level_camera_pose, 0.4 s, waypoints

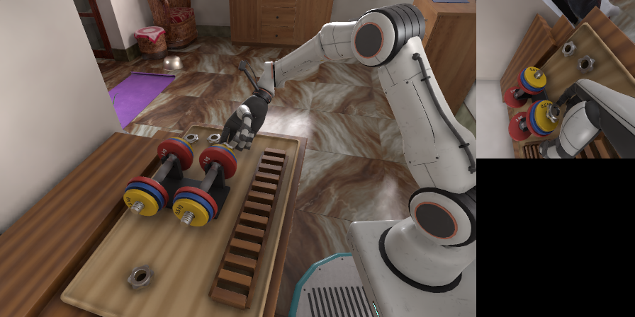R -40 497 643, -19 12 -98, -61 77 21, 65, tips 21 8 177, 21 125 178, 9 62 103, -14 56 90, -31 56 82. Base. Camera 596, -3 65 76, 100 4 0
R490624411481512402439577521065t500500500i500500500m500500500r500500500l500500500 B500500500

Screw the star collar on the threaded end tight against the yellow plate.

R498624408482512402433571521064m500500502r500501503l501500502
